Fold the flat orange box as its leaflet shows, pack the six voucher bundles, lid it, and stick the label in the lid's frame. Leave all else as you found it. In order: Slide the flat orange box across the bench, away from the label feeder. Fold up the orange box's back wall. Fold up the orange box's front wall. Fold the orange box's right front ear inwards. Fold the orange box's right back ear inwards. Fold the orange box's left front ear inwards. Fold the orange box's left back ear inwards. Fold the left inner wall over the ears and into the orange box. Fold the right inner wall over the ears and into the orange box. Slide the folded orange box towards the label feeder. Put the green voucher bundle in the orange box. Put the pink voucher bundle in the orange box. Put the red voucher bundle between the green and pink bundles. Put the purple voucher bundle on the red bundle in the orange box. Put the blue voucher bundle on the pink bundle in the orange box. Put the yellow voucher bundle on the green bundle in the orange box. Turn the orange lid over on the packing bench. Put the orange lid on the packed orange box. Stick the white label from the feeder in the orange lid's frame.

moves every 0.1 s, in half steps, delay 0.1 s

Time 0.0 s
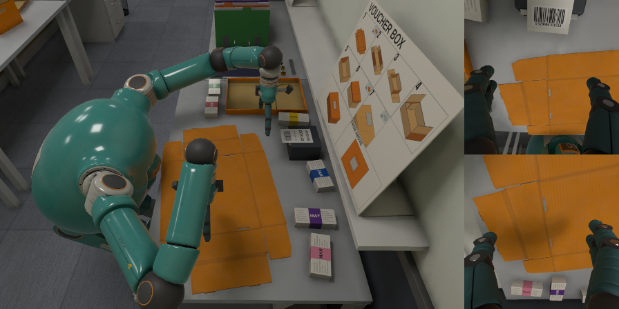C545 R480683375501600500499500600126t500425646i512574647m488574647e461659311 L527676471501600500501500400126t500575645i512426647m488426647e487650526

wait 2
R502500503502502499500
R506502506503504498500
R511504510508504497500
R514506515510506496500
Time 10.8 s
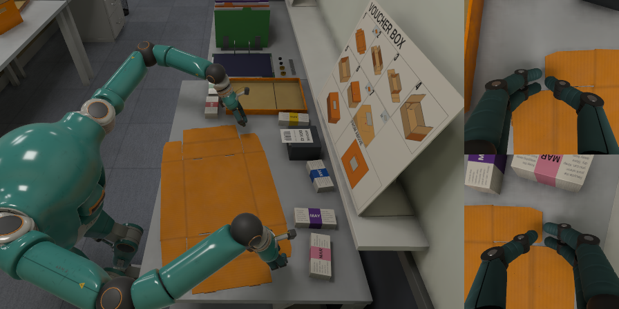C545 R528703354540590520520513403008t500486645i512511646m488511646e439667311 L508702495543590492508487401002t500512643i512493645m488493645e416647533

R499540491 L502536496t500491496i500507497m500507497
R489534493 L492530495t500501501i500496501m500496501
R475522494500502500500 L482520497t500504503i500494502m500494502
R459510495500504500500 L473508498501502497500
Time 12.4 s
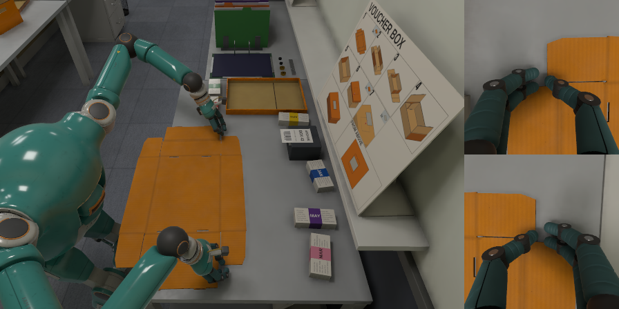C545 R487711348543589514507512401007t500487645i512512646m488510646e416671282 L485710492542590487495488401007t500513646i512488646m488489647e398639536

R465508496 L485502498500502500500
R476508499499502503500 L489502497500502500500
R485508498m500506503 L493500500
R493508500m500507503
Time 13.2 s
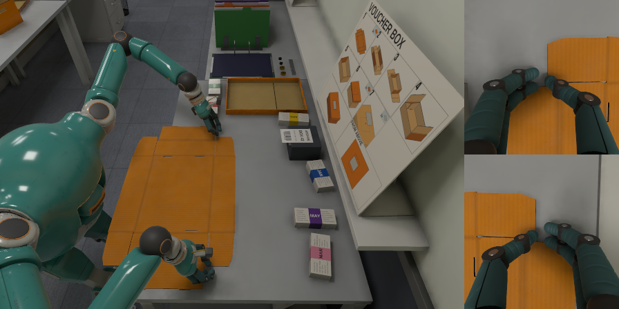C545 R479711347542590513504512401008t500486645i512512646m488511646e412669278 L481710491542590486493487401008t500513646i512488646m488488647e394638536

R491466527494484499500t500477500i500524500m500535498 L529466479499484510500t500522500i500478500m500477500
R473464548487472499500t500474500i500527500m500524498 L530466462499472517500m500485500
R450474571482458497500t500473500i500528500m500519499 L527474441498456527500
R432488588479448497500t500475500i500528500m500519500 L520484426498444534500
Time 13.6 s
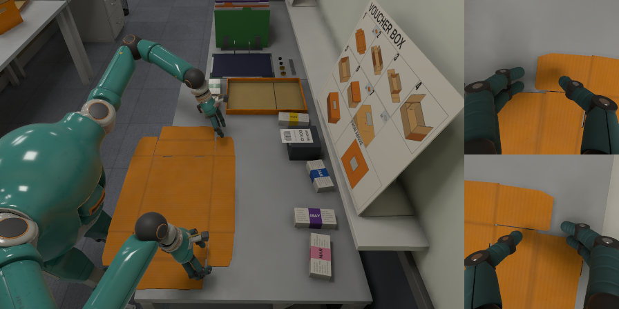C545 R475704354541590513519506402066t500459646i512539647m488546647e415667281 L486703485535593490509487401051t500535646i512467647m488466647e403641535

R423494596476444496500t500481500m500514500 L515490419497438537500e628548452
R423496596476444496500 L513492419497438537500e619534437
R421494597476442496500 L513492419498436539500
R420496598475442497500 L513494419498436539500
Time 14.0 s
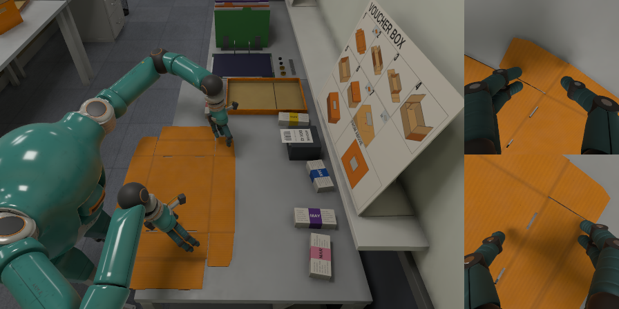C545 R458703375538591514557488419108t500437646i512562647m488562647e426665292 L489701468510599498554493416055t500536646i512465646m488465647e429651526

R421496597475444497500e565472603 L512494422497436537500
R423496596477444498500 L513494423497436537500
R422494594477444498500 L513494423497436537500
R422496594477444498500 L513494423497438537500
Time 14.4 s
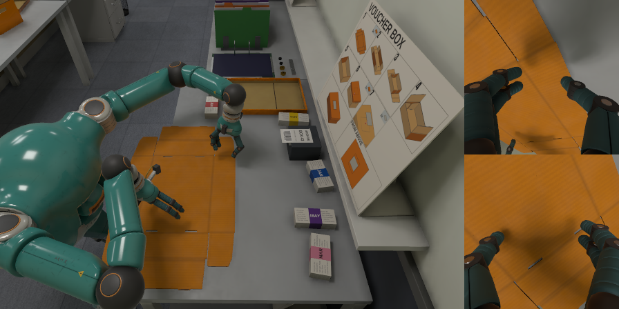C545 R443702393536593512582475448109t500436646i512562647m488562647e440660314 L491699453486599496583509446055t500536646i512465646m488465647e448655509

R422502589479446497500e521456631 L514498428496440535500
R425510580482452497500e509448620 L516502431497444533500
R437526558486466500500e502472593 L516508447498456527500
R451540535491480501500 L518514465499470517500
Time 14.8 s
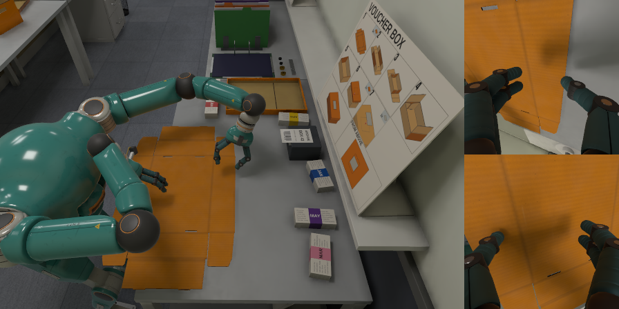C545 R425703414533594510594467492109t500436646i512562647m488562647e445651342 L494698436463591481593536489055t500536646i512465646m488465647e457658494

R472544515498490501500 L514514482500484507500
R487542506 L507508493
R496534500t500501499 L498504501
R499522498 L489504502
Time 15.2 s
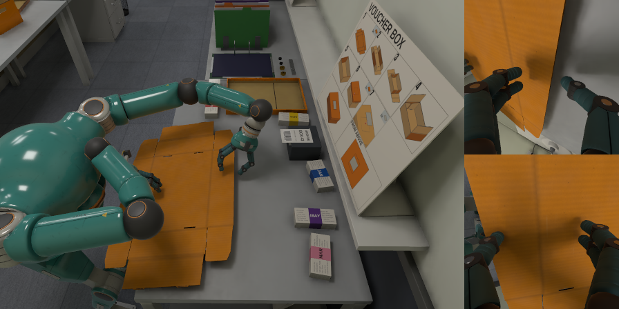C545 R420712417532594510595468499109t500436646i512562647m488562647e446654351 L496701432460589477591541498055t500536646i512465646m488465647e459660489

R500510500 L479506501
R500502500 L471510499
R503488501t500499500 L472512501
R506476499 L478516502
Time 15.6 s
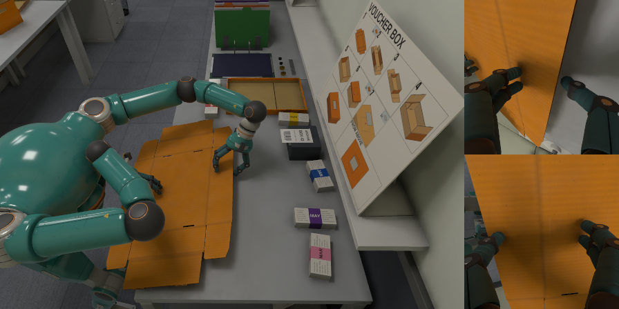C545 R419714417532594510595468498108t500437645i512562647m488562647e446655351 L491702432460589477591541498055t500536646i512465646m488465647e458661493

R524466492504500510500 L487516501
R544462487508500524500 L496514500
R572472479513498536500
R590486474515498543500 L501504497
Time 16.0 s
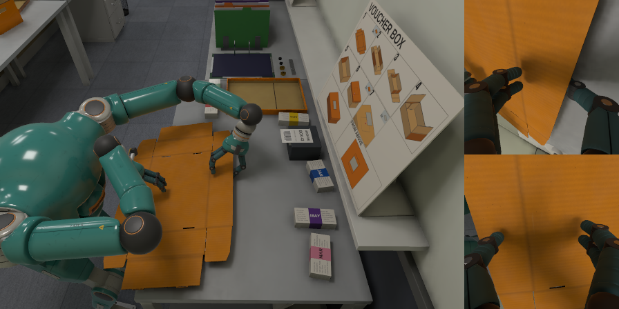C545 R426707415521597514598479498109t500436645i512562647m488562647e446654343 L489705433460589477591540498055t500537646i512465646m488465647e457662496

R586504479511498533500 L500502500
R566520489506498517500
R537530495503500505500
R515532498501500502500
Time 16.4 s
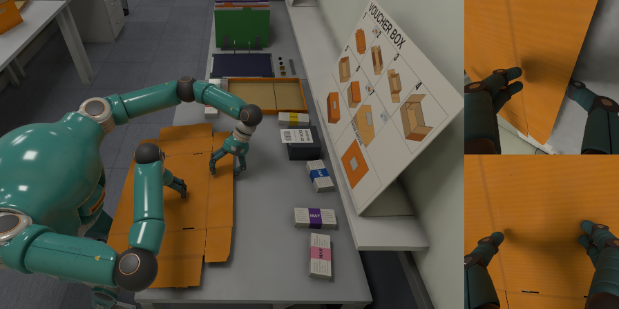C545 R441708412501598520600499498109t500436645i512562647m488562647e444664326 L489706432460589477591541498055t500537646i512465646m488465647e457663496

R504530500500500500500
R500528500m500504500 Lt500496499
R500522500m500505500 Lt500494499
Lt500493499
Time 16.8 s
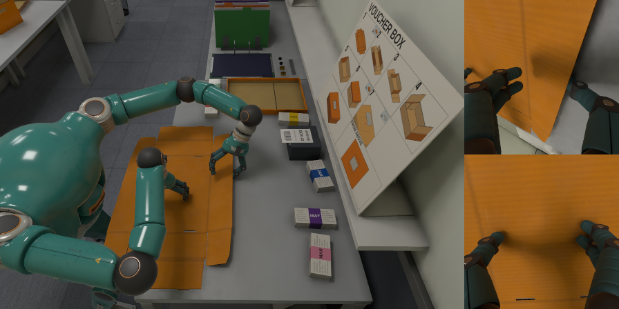C545 R442712412503598521600497498108t500436645i512562647m488559646e444666325 L489706433460589477591541498059t500541646i512465646m488465647e457663496

Rm500506500
Rm500507500 Lt500492499
Rm500508500 Lt500491499
R500522500 L499494498
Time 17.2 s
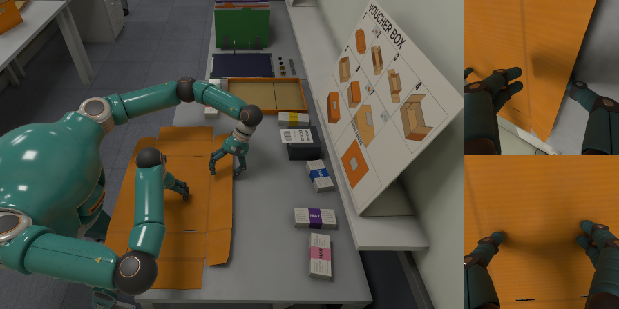C545 R442712412504598521600497498108t500436645i512562647m488559646e444666325 L489706433460589477591541498058t500540646i512465646m488465647e457663496

R502524499m500509500 L494488499t500491499
R502528499m500510500 L487478499
R502532499 L478470499499500498500t500490498
Rt500501501m500511499 L468464499499500491500
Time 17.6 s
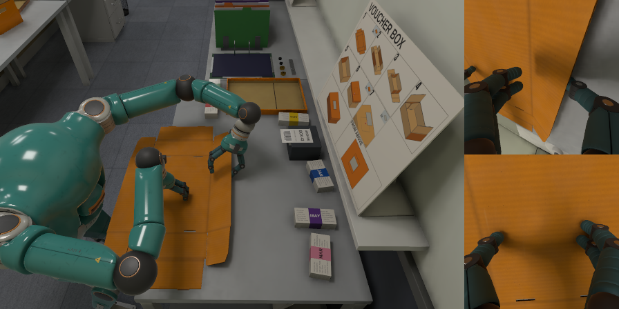C545 R442712412504598521600496498108t500436645i512562647m488559647e444666325 L487703432461589477592540499057t500539646i512465646m488465647e456662496

Rm500512499 L458464501499500484500t500489498
R502534499m500513499 L448470500500500477500
L442480501499500472500t500491499
Rm500514498 L437490502501502471500
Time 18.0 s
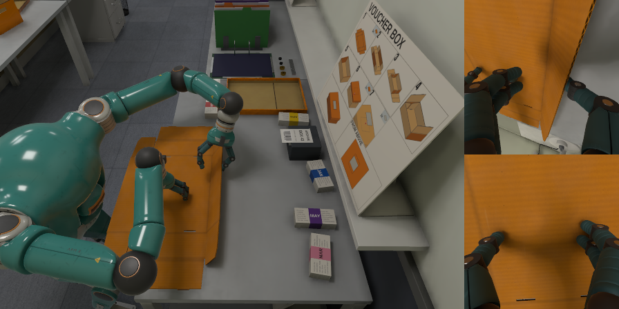C545 R442712412504598521600496498107t500437646i512562647m488559647e444666325 L478696433474594476596526499054t500536645i512465646m488465647e451657504

L436498500500502474500t500492500e459474547
Rm500514497 L439508501498502478500
Rm500514497 L442516501498500482500t500494500
R503502501500500500500m500514497 L519500500501500506500
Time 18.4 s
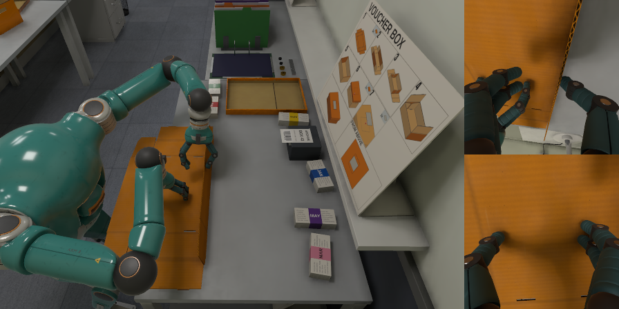C545 R442712412504598521600497498109t500437646i512562647m488563647e444666325 L466696433493597476600507499052t500534646i512465646m488465647e443652514

Rm500509498 Lt500495499
Rm500497501
Rm500490502 L496500500t500500499
Rm500488502 Lt500501500
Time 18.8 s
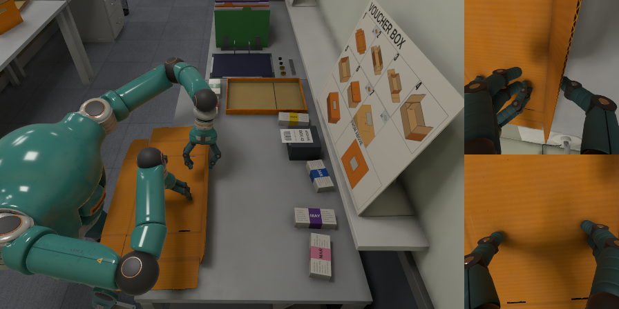C545 R443712412504598521600497498115t500436646i512562647m488573645e444666325 L470696433489597477599511499049t500531645i512465646m488465647e444653513

Rt500506501i500496501m500491503 Lt500502500
Rt500518502i500487502m500486504 Lt500502500
Rt500528501i500478501m500479504 Lt500502500
Rt500524501i500483501m500481503 Lt500502500
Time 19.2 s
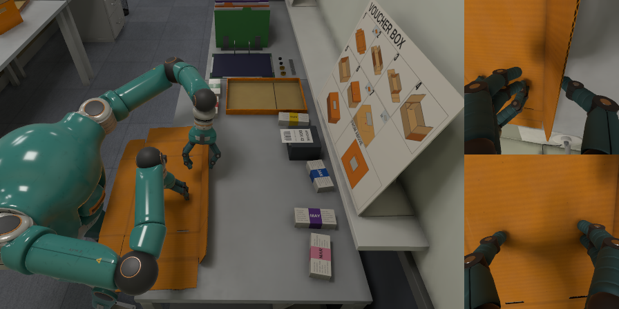C545 R443711412504598521600497498105t500440646i512558648m488565647e444666325 L470695433489597477599511499052t500534645i512465646m488465647e444653513

Rt500513500i500494500m500487501 L504502500498498508500
Rt500497500i500506500m500495499 L510506501499496517500
R500510500t500490500i500510500m500500499 L518512503499494529500
Rt500487500i500511499m500504499 L524516504500492533500t500500501
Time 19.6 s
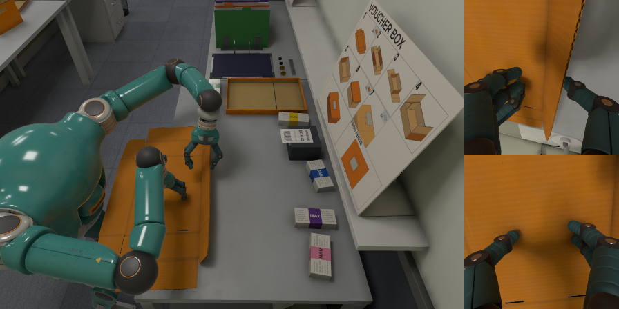C545 R443711412504598521600496498075t500457647i512547649m488551648e444666325 L471696433481595476598520500054t500536645i512465646m488465647e445654512

R497512499t500486499i500509499m500506499 L527520502500494531500
R497514499t500489499i500507499m500507499 L527520502499498522500
Rt500491499i500505499m500508499 L522518501499500513500
L514514500t500500499
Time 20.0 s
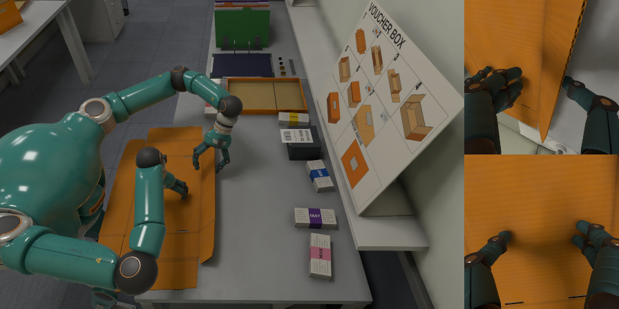C545 R443711412504598521600496498092t500446647i512557648m488553647e444666325 L476700433463589474592539503055t500536646i512465646m488465647e450658506

Rt500494500i500503500m500506500 L507508500501500502500
Ri500502500
Rt500494500m500504500
Rt500494499
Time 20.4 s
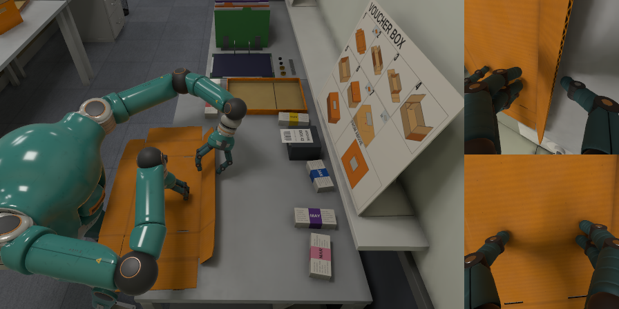C545 R443711412504598521600497498099t500443647i512561647m488558647e444666325 L477701433462589474591541503054t500536645i512465646m488465647e451660505

Lt500498500i500502500m500503500
L502500499499500503500t500495500i500505500m500505500
R497512499i500501500 L504500500m500505500
Rm500503500 L506502501500500507500t500496500i500505500m500505500
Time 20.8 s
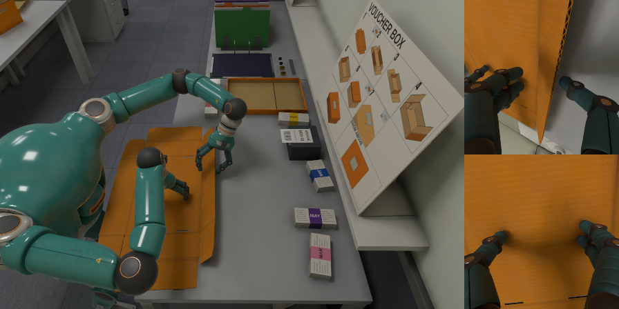C545 R443712412504598521600497498102t500441646i512561647m488559647e444666325 L477701433461588474591541503049t500533645i512467647m488468647e452660505

L507502500499500510500t500496500i500505500m500505500
L509502499500500512500t500496500i500505500m500505500
L508502502499498510500t500496500i500505500m500505500
L507502500500500507500t500496500i500505500m500505500
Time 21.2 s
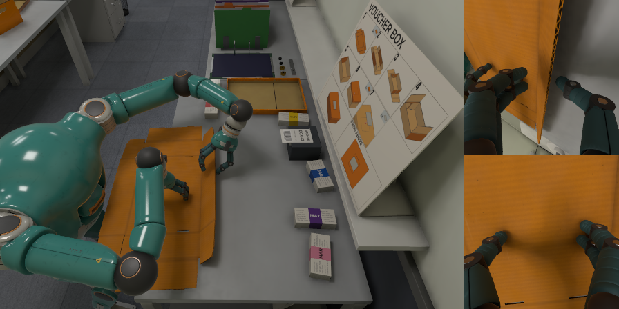C545 R443712412504598521600497498103t500441646i512561647m488559647e444666325 L478701433455585474588548503038t500529645i512473646m488474647e453661502

Lt500496500i500505500m500505500
R499510498 Lt500496500i500505500m500505500
R498506497498500501500 Lt500496500i500505500m500505500
R498500497499500503500 Lt500496500i500505500m500505500
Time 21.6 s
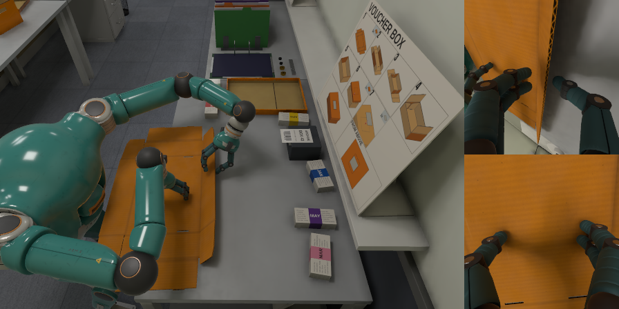C545 R443712412504598521600497498103t500441646i512561647m488560647e444666325 L479701433453584474587550503029t500524645i512478646m488479647e454662501

R500492496500500504500 L504500500t500496500i500505500m500505500
R500490496500500504500t500498499i500501499 L511500498t500496500i500505500m500505500
R499490498499500503500 L514500496500502500500t500496500i500505500m500505500
R499494498t500499500 L520500494500504500500t500496500i500505500m500505500
